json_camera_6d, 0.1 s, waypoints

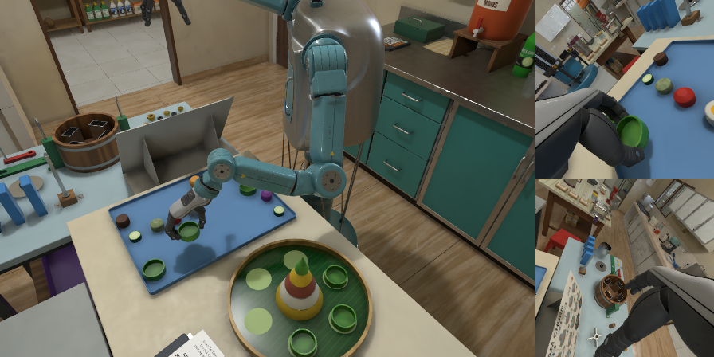R -295 -463 1056, 1 76 65, -100 2 -2, 96, tips 15 -12 123, 21 106 124, 4 106 125. L -215 137 976, -1 76 65, 90 -28 34, 52, tips 15 -13 124, 21 -80 125, 4 -80 125. Base. Camera 813, 0 -76 -65
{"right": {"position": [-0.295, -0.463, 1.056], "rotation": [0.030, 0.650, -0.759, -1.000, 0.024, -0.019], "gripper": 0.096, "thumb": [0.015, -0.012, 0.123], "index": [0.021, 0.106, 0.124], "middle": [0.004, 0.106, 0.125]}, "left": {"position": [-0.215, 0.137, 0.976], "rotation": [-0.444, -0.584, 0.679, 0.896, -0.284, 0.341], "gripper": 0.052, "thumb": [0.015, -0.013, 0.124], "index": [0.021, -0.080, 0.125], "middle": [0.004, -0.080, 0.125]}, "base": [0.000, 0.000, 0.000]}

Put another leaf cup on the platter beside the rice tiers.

{"right": {"position": [-0.295, -0.463, 1.056], "rotation": [0.030, 0.651, -0.758, -1.000, 0.022, -0.020], "gripper": 0.096, "thumb": [0.015, -0.012, 0.123], "index": [0.021, 0.106, 0.124], "middle": [0.004, 0.106, 0.125]}, "left": {"position": [-0.145, 0.182, 0.923], "rotation": [-0.680, -0.475, 0.559, 0.734, -0.442, 0.516], "gripper": 0.037, "thumb": [0.015, -0.025, 0.123], "index": [0.020, -0.073, 0.125], "middle": [0.004, -0.077, 0.125]}, "base": [0.000, 0.000, 0.001]}
